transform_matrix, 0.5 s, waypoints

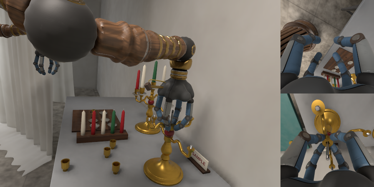R 624 -598 210, 0 0 -100, 97 24 0, 27, tips 0 -22 178, 24 0 178, 0 25 178, -23 0 178. L 471 359 259, 0 0 -100, 66 75 0, 59, tips 0 40 179, 39 0 179, 0 -39 179, -39 0 179. Camera 93 -936 468, 69 68 -24, 71 -69 11
right matrix: -0.243 0.970 0.001 0.624 0.970 0.243 0.000 -0.598 -0.001 0.001 -1.000 0.210; gripper: 0.027; thumb: 0.000 -0.022 0.178; index: 0.024 0.000 0.178; middle: 0.000 0.025 0.178; ring: -0.023 0.000 0.178
left matrix: -0.752 0.659 0.003 0.471 0.659 0.752 -0.003 0.359 -0.004 0.000 -1.000 0.259; gripper: 0.059; thumb: 0.000 0.040 0.179; index: 0.039 0.000 0.179; middle: 0.000 -0.039 0.179; ring: -0.039 0.000 0.179

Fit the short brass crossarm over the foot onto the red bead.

right matrix: -0.243 0.970 0.002 0.623 0.970 0.243 -0.001 -0.598 -0.002 0.002 -1.000 0.212; gripper: 0.030; thumb: 0.000 -0.023 0.178; index: 0.025 0.000 0.178; middle: 0.000 0.026 0.178; ring: -0.024 0.000 0.179
left matrix: -0.752 0.660 0.003 0.471 0.660 0.752 -0.005 0.359 -0.005 -0.001 -1.000 0.259; thumb: 0.000 0.041 0.179
